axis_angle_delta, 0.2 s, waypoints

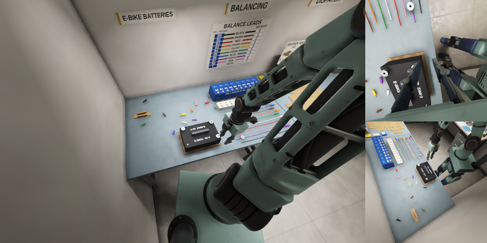R 321 -59 134, 0 1 -100, -90 -43 -1, 38. Base. Camera -10 143 752, 56 6 -83, 10 -99 0

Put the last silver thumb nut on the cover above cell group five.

position: 2.1 -4.0 0.3; rotation: 0.00 0.00 1.00 7.0
base: 0.0 0.0 0.0
